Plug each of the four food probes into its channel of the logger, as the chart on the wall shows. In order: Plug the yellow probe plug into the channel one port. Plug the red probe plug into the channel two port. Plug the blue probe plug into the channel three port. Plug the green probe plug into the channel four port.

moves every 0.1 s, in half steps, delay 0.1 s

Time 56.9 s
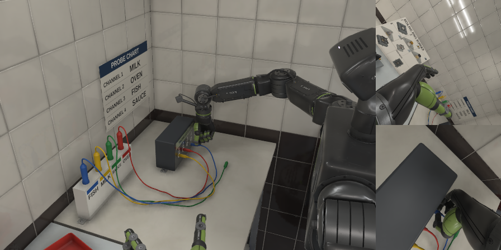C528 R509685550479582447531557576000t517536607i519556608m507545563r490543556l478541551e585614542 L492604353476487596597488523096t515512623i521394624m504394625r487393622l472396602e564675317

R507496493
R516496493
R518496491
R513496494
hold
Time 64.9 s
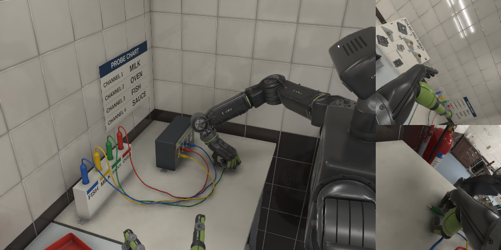C528 R537697530500600501595501469014t517527606i517567607m506544574r490540566l479539560e578619539 L492604353475487596597488523096t515512623i521394624m504394625r487393622l472396602e564675317

Ri500496501
hold
R500504502t500502501i500496501
Rt500503501i500496501
Ri500496501
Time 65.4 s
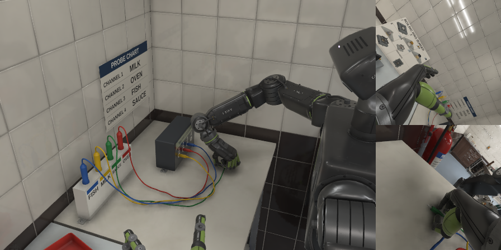C528 R537698529500600501595500469005t517532606i518561607m506544574r490540566l479539560e578619539 L492604353476487596597488523096t515512623i521394624m504394625r487393622l472396602e564675317

Rt501503500i501496501
Rt501503500i500501501
Rt501500499i500499499
Rt500502498i500497498m500500498r500501498l500500498
Rt501504498i501494498m500500497r500500497l501500497
Ri501495499m500500497r500500497
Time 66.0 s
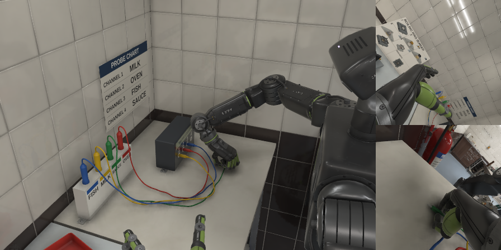C528 R537698529500600501595500469002t517534605i518559606m506544574r490540565l479539559e578619539 L492604353476487596597488523096t515512623i521394624m504394625r487393622l472396602e564675317

Ri501495499m500500497r500500497l501501497
Rt501505498m500500497r500500497
Rm500500497r500500497l500500498
Rt501507497i501493498m500500497r500500497l500500498
Rt501514493i502487494m500500497r500501498l500500498
